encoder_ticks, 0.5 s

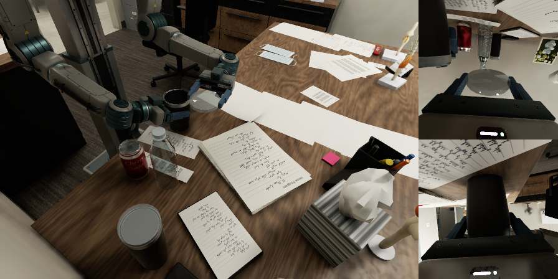R joints -19 -3 97 70 -70 -96, 360 -32 83, 28 90 -34, -96 29 0, 90. L joints 0 -9 83 79 -81 -96, 478 -38 165, 14 -99 -6, 99 14 0, 91. Torso joints 903. Camera 772 -517 566, -35 61 -72, 85 52 2
1828,2012,3153,2846,1248,950,90,2052,1948,2996,2942,1131,959,91,903

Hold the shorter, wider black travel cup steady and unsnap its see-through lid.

1754,2046,3324,2836,1337,1092,70,2283,1931,2696,2882,1179,909,70,903
